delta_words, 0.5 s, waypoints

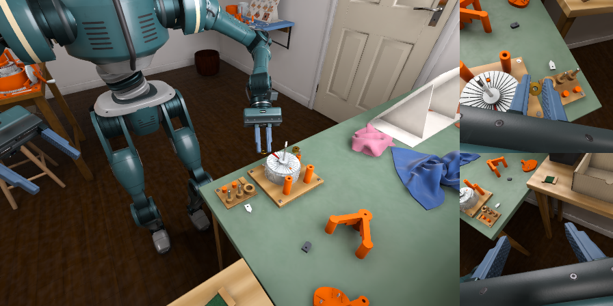R -335 287 300, 73 64 -23, -30 1 -95, 81. L 86 438 523, 1 63 -77, -100 0 -2, 19. Base. Camera 570, -2 65 76, 100 3 0

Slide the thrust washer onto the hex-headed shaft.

R right 0 tipaway 0 L right 65 up 35 away 17 ccw 1 close 19 B500500500
